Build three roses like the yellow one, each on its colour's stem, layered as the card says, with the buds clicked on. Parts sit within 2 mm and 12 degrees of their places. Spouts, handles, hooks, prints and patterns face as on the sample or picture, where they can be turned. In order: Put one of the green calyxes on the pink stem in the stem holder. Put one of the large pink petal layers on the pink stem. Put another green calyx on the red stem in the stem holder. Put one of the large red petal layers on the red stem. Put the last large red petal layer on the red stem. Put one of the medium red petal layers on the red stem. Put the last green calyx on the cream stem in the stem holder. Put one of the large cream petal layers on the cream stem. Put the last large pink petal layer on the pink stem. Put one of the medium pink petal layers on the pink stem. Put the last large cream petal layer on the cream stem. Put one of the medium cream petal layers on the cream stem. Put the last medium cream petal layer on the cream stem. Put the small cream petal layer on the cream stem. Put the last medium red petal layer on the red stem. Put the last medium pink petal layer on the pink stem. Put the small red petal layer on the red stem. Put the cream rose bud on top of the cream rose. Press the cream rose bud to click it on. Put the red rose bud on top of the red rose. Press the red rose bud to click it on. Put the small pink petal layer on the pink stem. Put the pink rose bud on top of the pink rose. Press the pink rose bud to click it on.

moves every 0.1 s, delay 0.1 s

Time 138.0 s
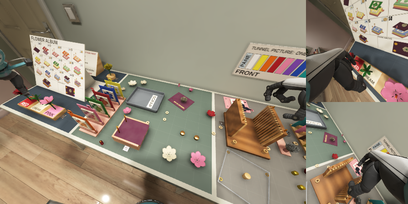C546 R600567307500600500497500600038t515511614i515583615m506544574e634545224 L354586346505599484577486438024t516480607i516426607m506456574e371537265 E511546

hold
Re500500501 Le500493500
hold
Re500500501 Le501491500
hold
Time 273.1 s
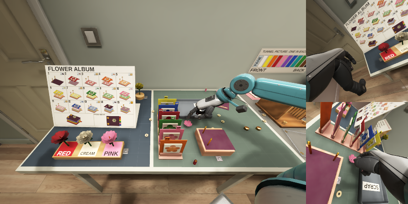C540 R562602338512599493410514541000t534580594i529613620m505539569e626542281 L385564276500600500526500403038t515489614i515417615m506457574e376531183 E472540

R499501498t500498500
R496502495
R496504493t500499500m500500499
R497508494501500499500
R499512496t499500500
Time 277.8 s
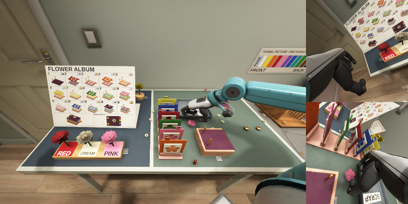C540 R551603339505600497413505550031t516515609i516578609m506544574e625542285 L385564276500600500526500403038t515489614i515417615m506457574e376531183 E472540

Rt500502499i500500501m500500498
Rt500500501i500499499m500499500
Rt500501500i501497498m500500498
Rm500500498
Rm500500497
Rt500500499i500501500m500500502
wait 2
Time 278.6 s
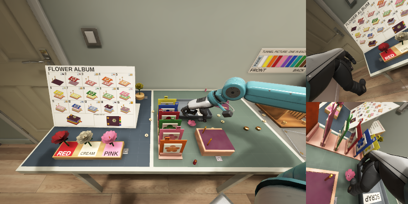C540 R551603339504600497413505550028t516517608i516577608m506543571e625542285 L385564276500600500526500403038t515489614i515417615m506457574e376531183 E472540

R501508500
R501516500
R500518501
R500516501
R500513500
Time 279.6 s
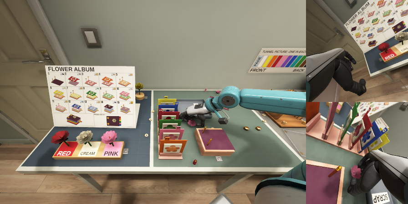C540 R551613339504600497413505550029t516517607i516578608m506544574e624543287 L385564276500600500526500403038t515489614i515417615m506457574e376531183 E472540

hold
Rt501504499i500497499
Rt501506499i500495499
Ri500495500
Ri501495500
Ri500495500
Rt500499500i500499500
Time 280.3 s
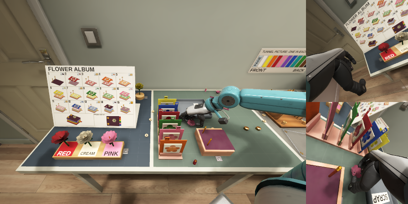C540 R551613339504600497413505550021t517522606i517572608m506544574e624543287 L385564276500600500526500403038t515489614i515417615m506457574e376531183 E472540

Ri500499500m500500499
Rm500500497
R500500500t500501500i500497500
R500497500m500500497
R500493500t500502500m500500497
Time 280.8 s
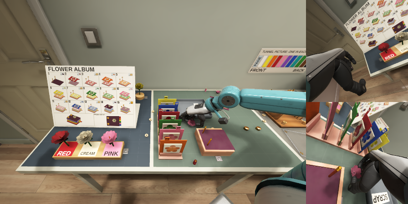C540 R551612339504600497414505550020t516521606i517570608m506544571e624543287 L385564276500600500526500403038t515489614i515417615m506457574e376531183 E472540

R500489500t500502499i500498499
R499486500i500497499
R498482499t500502499m500500499
R496475497
R494462496500499500500
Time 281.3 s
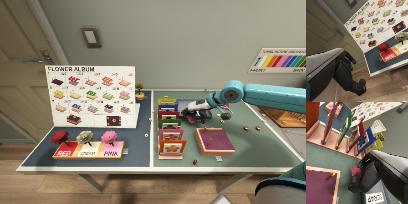C540 R550603339504600497414505550019t517523606i517570608m506544569e625542285 L385564276500600500526500403038t515489614i515417615m506457574e376531183 E472540

R491450494
R487446492500499500500
R483448489500498500500
R476453485500497500500
R468458482500496500500
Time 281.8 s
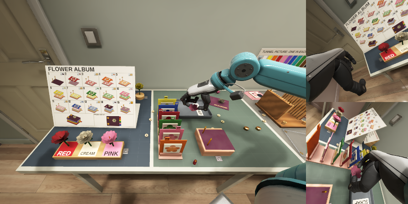C540 R544579335504600498412505548018t517523606i517569608m506544568e624541287 L385564276500600500526500403038t515489614i515417615m506457574e376531183 E472540

R460467479499496500500
R454476477499496500500
R450486476500495500500e469485537 Le500501500
R448493477500495500500e465484537
R448500478500495501500e460485535 Le500500500
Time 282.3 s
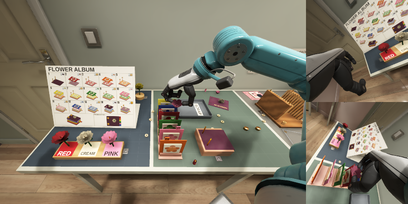C540 R518566322505600499408505540018t517523606i517569608m506544568e607534308 L385565276500600500526500403038t515489614i515417615m506457574e376532183 E472540

R447506480500494501500e454489533
R446509482500494501500e451489530
R447513484500495500500
R447516486500495501500
R446518488500495501500
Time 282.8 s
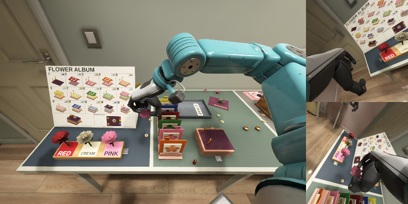C540 R492570314506600499405506531018t517523606i517569608m506544568e587530321 L385565276500600500526500403038t515489614i515417615m506457574e376531183 E472540

R446519490500495501500
R448519491500495501500e448506510
R455519494500496501500e455505505
R464517497500497501500
R475514498500498501500
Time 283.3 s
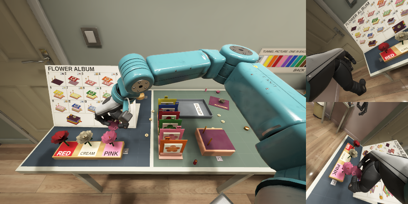C540 R466579308505600499403506523018t517523606i517569608m506544568e558531328 L385564276500600500526500403038t515489614i515417615m506457574e376531183 E472540

R484511499
R492506500500499500500
hold
hold
hold
hold
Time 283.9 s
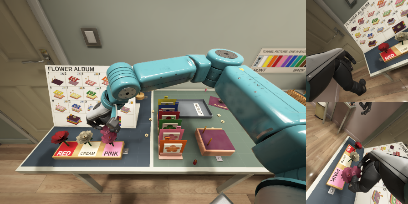C540 R460583308505600499402505521018t517523606i517569608m506544568e550534328 L385564276500600500526500403038t515489614i515417615m506457574e376531183 E472540

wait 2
R500506500499500502500
R500512499497500504500
R501513499496500504500
R501510500497500504500
R500508501
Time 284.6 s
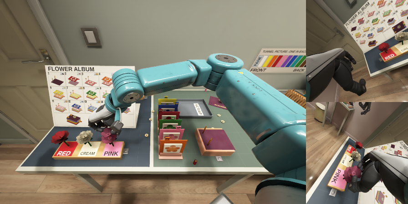C540 R460586307501600495402502521018t517523606i517569608m506544568e553537328 L385564276500600500526500403038t515489614i515417615m506457574e376531183 E472540

R499506502
R499504501
R500504499
R500506499
R500507500
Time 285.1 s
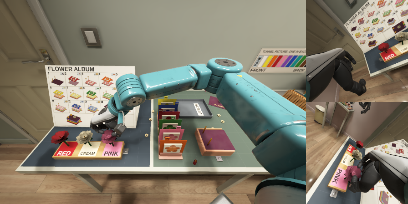C540 R460590308499600494402500521018t517523606i517569608m506544568e554540328 L385564276500600500526500403038t515489614i515417615m506457574e376531183 E472540

R500505500
hold
R500500500
hold
hold
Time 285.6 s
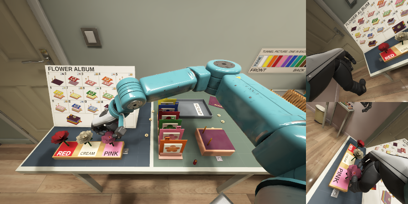C540 R460592308499600494402500521018t517523606i517569608m506544568e554541328 L385564276500600500526500403038t515489614i515417615m506457574e376531183 E472540

hold
Ri500499499
Rt500499500i500499500
Ri500501500
Rt500498500i500502500
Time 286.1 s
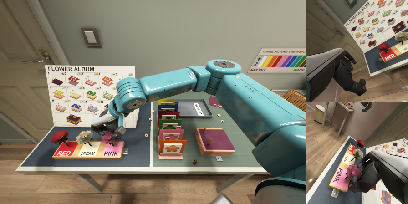C540 R460592308499600494402500521018t517523606i517569608m506544568e554541328 L385564276500600500526500403038t515489614i515417615m506457574e376531183 E472540

Rt500497500i500503500
Rt499493501i499508500m500500502
Ri499508500m500500504
Rm500500505
hold
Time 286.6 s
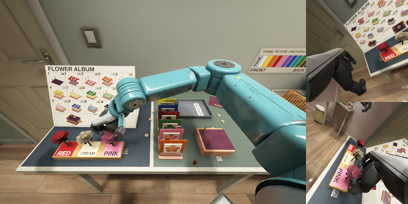C540 R460592308499600494402500521028t516517607i516575608m506544570e554541328 L385564276500600500526500403038t515489614i515417615m506457574e376531183 E472540

Rm500500502
R500499500m500500501
hold
R500498500
R500496500
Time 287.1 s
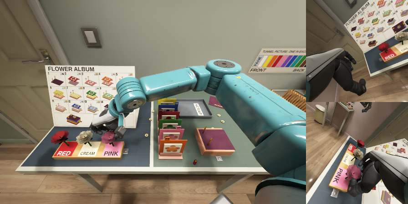C540 R460591307499600494402500521030t516515607i516578608m506544574e554541328 L385564276500600500526500403038t515489614i515417615m506457574e376531183 E472540

R500494500
R500492500
R500490500
R500488500
R502485502
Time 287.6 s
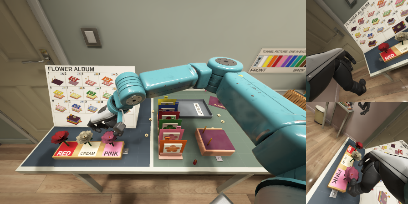C540 R460587307499600494402500521030t516515607i516578608m506544574e554539328 L385564276500600500526500403038t515489614i515417615m506457574e376531183 E472540

R506481504500502500500
R516479510500505500500e518486499
R529478518500508500500e530484497
R539479525501510500500
R543482527501511499500
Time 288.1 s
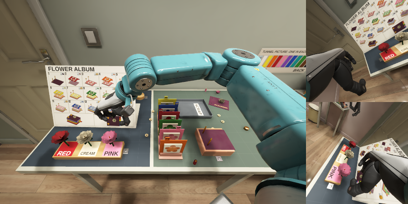C540 R469577313498600495405500530030t516515607i516578608m506544574e561533328 L385564276500600500526500403038t515489614i515417615m506457574e376531183 E472540

R544486528501512499500
R544488529501512499500
R544490529501512499500
R544491529501512499500
R545494528501512499500e539500481
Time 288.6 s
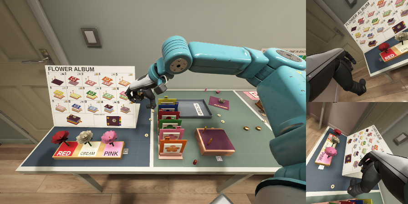C540 R492570329498600497413500550030t516515607i516578608m506544574e585532322 L385564276500600500526500403038t515489614i515417615m506457574e376531183 E472540

R546496529501512499500
R545497529501513499500
R545499529501513499500
R541501527501511499500
R535502523501510499500
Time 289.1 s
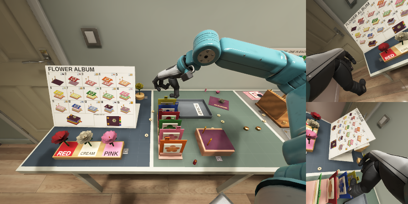C540 R516568344498600499427499568030t516515607i516578608m506544574e603535312 L385564276500600500526500403038t515489614i515417615m506457574e376531183 E472540

R527502518501508499500
R519502513501505499500
R512502508501503499500
R505501503
hold
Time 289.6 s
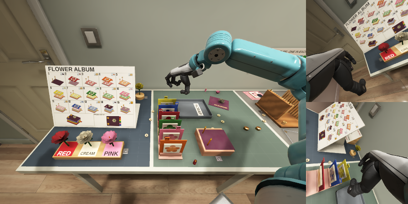C540 R528569351500600501434499575030t516515607i516578608m506544574e610537306 L385564276500600500526500403038t515489614i515417615m506457574e376531183 E472540

hold
hold
B499496495
B497489486
B495481476
B493474467
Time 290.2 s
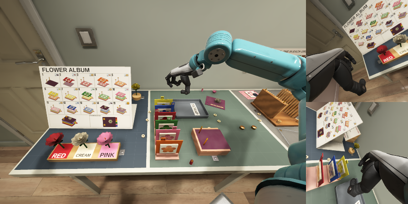C540 R528569351500600501434499575030t516515607i516578608m506544574e608537307 L385564276500600500526500403038t515489614i515417615m506457574e376531181 E472540

B491467458
B489461450
B487455442
B485450436
B483447431
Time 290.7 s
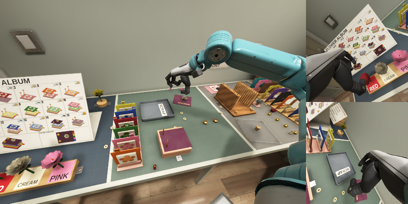C540 R528569351500600501434499575030t516515607i516578608m506544574e605537307 L385564276500600500526500403038t515489614i515417615m506457574e374531178 E472540

B482444427
B482442424
B481441423
B481440422
B481441423
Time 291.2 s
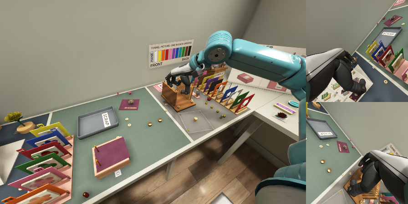C540 R528569351500600501434499575030t516515607i516578608m506544574e603537307 L385564276500600500526500403038t515489614i515417615m506457574e373531177 E472540

B482442425
B483445428
B484448433
B485453438
B487458445
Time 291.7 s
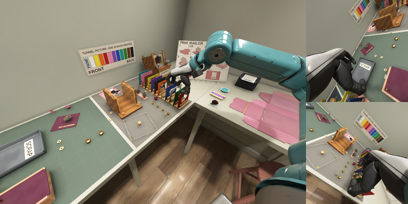C540 R527569351500600501434499575030t516515607i516578608m506544574e604537307 L385564276500600500526500403038t515489614i515417615m506457574e374531179 E472540

B489463452
B492469460
B494476469
B496484479
B498492489
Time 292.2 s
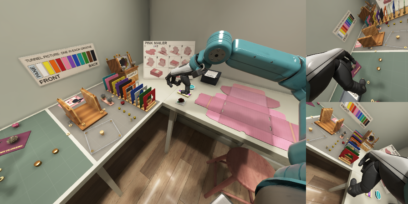C540 R527569351499600501434499575030t516515607i516578608m506544574e608537306 L385564276500600500526500403038t515489614i515417615m506457574e375531181 E472540

hold
hold
hold
hold
hold
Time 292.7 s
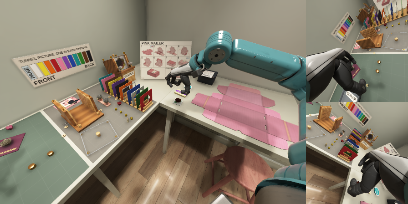C540 R528569351500600501434499575030t516515607i516578608m506544574e610537306 L385564276500600500526500403038t515489614i515417615m506457574e376531183 E472540

hold
R491501496500501500500t500502500i500498500
R479503492500503500500t501505499i501495500
R465508489501505500500
R455512487501507500500t501505500i501495500
R450515489501507501500t500501500i500499499
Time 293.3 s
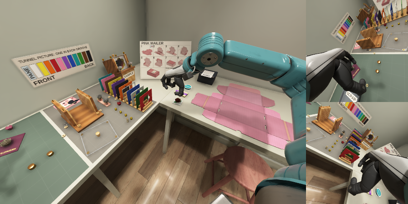C540 R519571349500600501437499578025t516519606i517574608m506544574e604536311 L385564276500600500526500403038t515489614i515417615m506457574e376531183 E472540

R449517492501507501500i500499500e452499528
R449519497501508500500t500498500i500499500e450498525
R449520503501508500500t500500499i500497500m500500498
R451522508501508501500t500499500i500499500m500500501
R453524512501508501500t500502500i500498500m500500499
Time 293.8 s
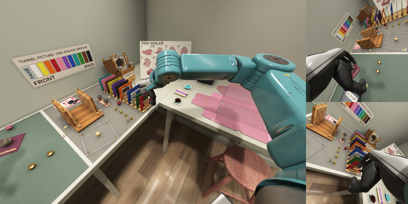C540 R492580346500600503449498586023t516520606i517572608m506544574e579536325 L385564276500600500526500403038t515489614i515417615m506457574e376531183 E472540

R455525517501507501500t500501500i500501500m500500501
R457526521501507500500i500499500
R460527525502507500500t501501500i500501500e454512501
R463527527502507501500e456512498
R470526525501505501500t500501500
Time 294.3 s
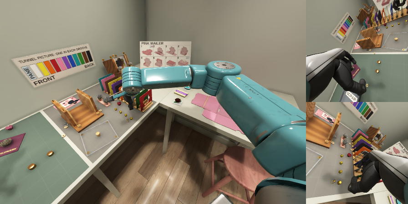C540 R469593355500600504461496592021t517521606i517571607m506544574e552542328 L385564276500600500526500403038t515489614i515417615m506457574e376531183 E472540

R478523520501504501500
R486519515
R492514511501502500500
R497508506
hold
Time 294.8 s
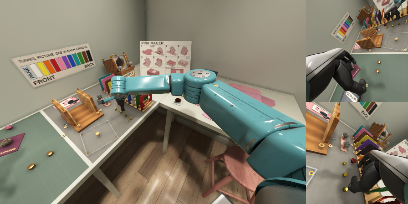C540 R458604364500600505468495595020t517522606i517571607m506544574e538548326 L385564276500600500526500403038t515489614i515417615m506457574e376531183 E472540

R500500500
hold
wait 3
Rt504501501i499504502m500500501
Rt526515504i499521508m500499515
Rt544534497i501541508m498529546
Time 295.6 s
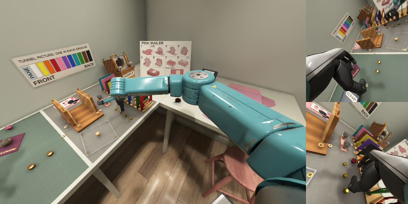C540 R457605365500600506468495595021t519523607i516573609m506544575e537549326 L385564276500600500526500403038t515489614i515417615m506457574e376531183 E472540

Rt546553483i507559493m497581545
Rt525561469i507552482m499603517
Rt500553467i508528485m501581488
Ri506511491m501538480
Rt490515490i504501499m501511491
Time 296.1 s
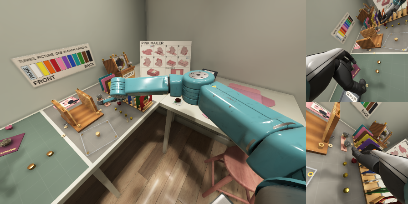C540 R457605364500600505468495595028t567594579i524640601m503634618e537549326 L385564276500600500526500403038t515489614i515417615m506457574e376531183 E472540

Rt494500504i503493506m501489504
Rt493490513i502483515m502433502
Rt485482518i502476517m502406467
Rt477481515i502481513m501422445
Rt481486510
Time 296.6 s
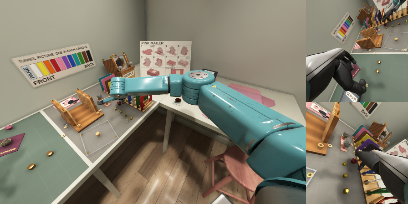C540 R457605365500600506468495595000t549590590i528622615m505554607e537549326 L385564276500600500526500403038t515489614i515417615m506457574e376531183 E472540

Rt487494503i500491504
Rt496497500m500499493
Rm500501494
R500502500t500498499
R500504501t500498500
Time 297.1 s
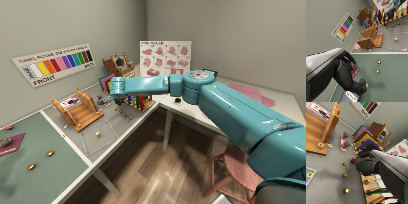C540 R457605365500600506468495595000t533580594i529610621m505540566e537549326 L385564276500600500526500403038t515489614i515417615m506457574e376531183 E472540

R499507501t499499500
R499509500
R500511500500499500500
R500512501
R500512501
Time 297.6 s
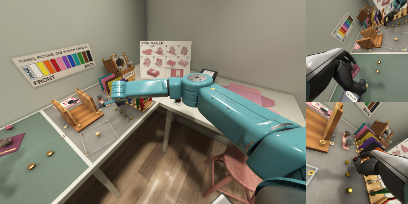C540 R457609365500600506467495594000t532578594i529610621m505541564e537551325 L385564276500600500526500403038t515489614i515417615m506457574e376531183 E472540

R500510500
R499506500499500500500
R498501499498498500500
R495499498495496500500
R491497497492494499500i500499501
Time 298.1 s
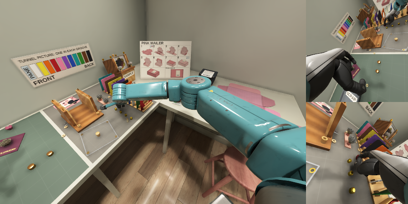C540 R457613365500600504465497594000t532578594i529611621m505541564e536553325 L385564276500600500526500403038t515489614i515417615m506457574e376531183 E472540

R487495494490493497500
R484494491489495495500
R484496484491497496500i501497501e477493492
R486499477495499498500i501498501e487495495
R494501473e499498500
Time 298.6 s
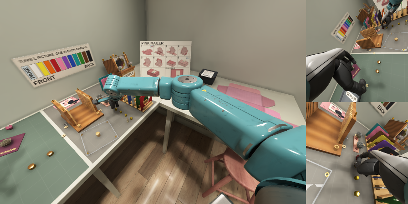C540 R449610359505599488458513590000t532578594i529611621m505541564e528551323 L385564276500600500526500403038t515489614i515417615m506457574e376532183 E472540

R502501472i500497501
R510501474i500496501
R514501477
R515501481
R514501484
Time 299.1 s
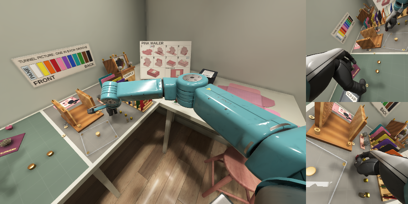C540 R452610346505599488458513590000t532578594i529610621m505541564e532550324 L385564276500600500526500403038t515489614i515417615m506457574e376531183 E472540

R512501488
R508501493
R504500497
R502497499i499498501
R501493500
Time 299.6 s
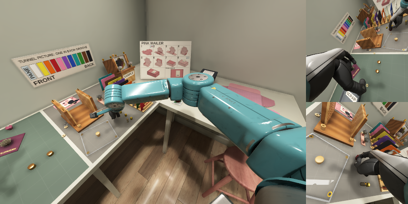C540 R456610341506599487458514590000t532578594i529609621m505541564e537551326 L385564276500600500526500403038t515489614i515417615m506457574e376531183 E472540

R500488502i499500500
R499487502i500502499e500490501
R499489502
R499491501
R500492501
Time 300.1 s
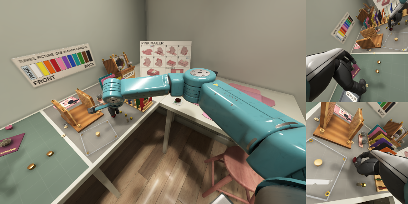C540 R456604342506599487458514590000t532578594i529610621m505541564e538547326 L385564276500600500526500403038t515489614i515417615m506457574e376531183 E472540

R500494501
hold
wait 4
Rt500498502i499500500
Rt499487513i496499501m500500501
Rt494455530i493497502m501501505
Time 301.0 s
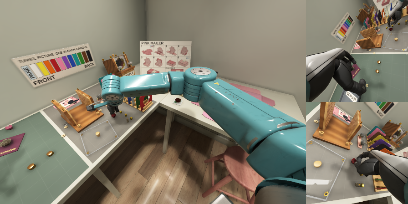C540 R456602342506599487458514590000t532578595i528610621m505541564e538546326 L385564276500600500526500403038t515489614i515417615m506457574e376531183 E472540

Rt490433530i492499501m501500506
Rt487424517i492495502m501502508
Rt487446502i493495502m500503506
Rt492474497i496494502
Rt495488497i498499501
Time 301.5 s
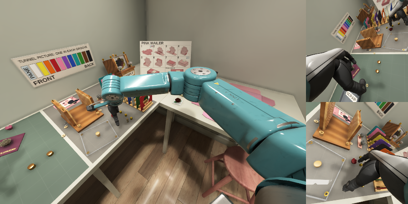C540 R456602342506599487458514590063t518496625i517605624m506543573e538546326 L385564276500600500526500403038t515489614i515417615m506457574e376531183 E472540

Ri499501499
Rt499496499
hold
hold
R494497508501498501500t500505501i500495500
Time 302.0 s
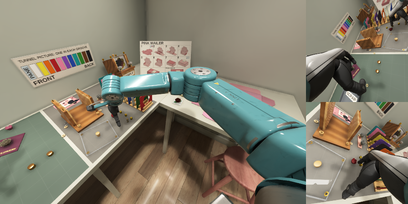C540 R456602342506599487458514590069t515488623i515601625m506544574e538546326 L385564276500600500526500403038t515489614i515417615m506457574e376531183 E472540

R488495516503495501500t500510501i500490500
R484497522504493502500t500511501i500491500
R482501524505493503500t500511500
R486506520504494502500t500510495i500494491
R491509512503495502500t500512488i500490485
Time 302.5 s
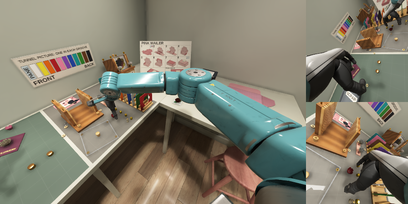C540 R449601352504600493449508586051t515501624i515590626m506544574e534547325 L385564276500600500526500403038t515489614i515417615m506457574e376531183 E472540

R496507506t501512483i501489483
Rt500510486i501490489
Rt501509492i501495495
Rt499502499i499500501m500500499
Rt500500499i500498499m500500501
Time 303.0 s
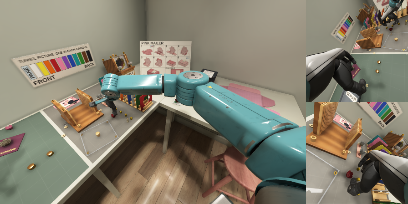C540 R448604354503600495446505584026t516518607i516575608m506544574e532548324 L385564276500600500526500403038t515489614i515417615m506457574e376531183 E472540

Rt500503499i500497499
Rt500502498m500500499
Rt500502500i500498500m501500500
Rt500499500
Rt500501500i500498500m500500498
Ri500499500m499500500
R499504500i500498500m500500499
